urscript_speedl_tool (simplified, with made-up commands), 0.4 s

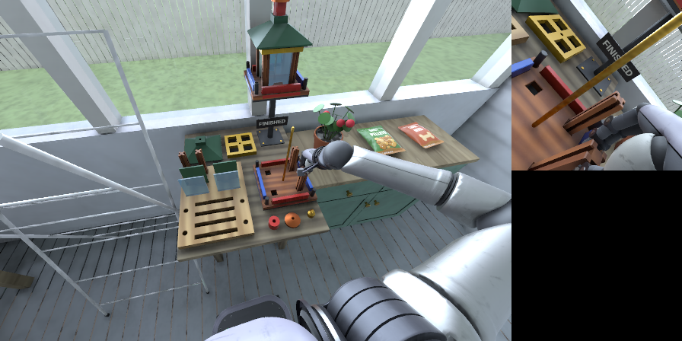R 169 504 411, -1 100 1, -17 -1 99, 12, tips 13 27 103, 18 51 105, 6 52 104, -8 37 47. Base. Head -15 51. Camera 1440, 0 78 63, 100 0 0

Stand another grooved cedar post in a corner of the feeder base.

speedl(in_tool([0.000, 0.001, -0.003, 0.00, 0.00, 0.00]), a=5)
rq_move(193)
set_thumb([-0.007, -0.069, 0.025])
set_index([0.002, 0.044, 0.013])
set_middle([0.004, 0.039, 0.012])
set_ring([0.000, 0.000, 0.000])
set_base([0.000, 0.000, 0.000])
set_head([0.00, 0.00])
